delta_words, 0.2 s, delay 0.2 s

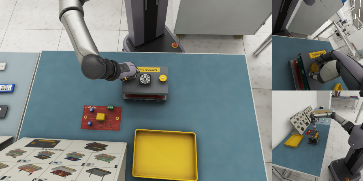R -61 652 310, -1 100 -1, 90 1 44, 19, tips 13 23 104, 20 55 106, 5 54 104, -9 36 47. Base. Camera 775, -4 93 36, 100 5 0

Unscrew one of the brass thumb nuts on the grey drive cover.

R right 1 away 1 ccw 16 close 15t503516495i499489497m500493497r500500501 B500500500
